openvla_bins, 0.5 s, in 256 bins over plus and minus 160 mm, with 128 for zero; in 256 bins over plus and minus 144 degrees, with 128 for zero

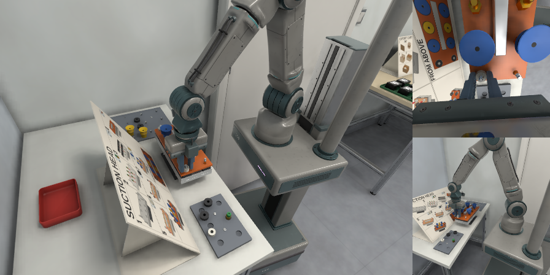R -63 88 714, -7 77 63, 87 -26 42, 20. Base. Camera 621, 7 -77 -63

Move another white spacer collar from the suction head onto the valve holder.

133 112 109 128 128 128 0 128 128 128
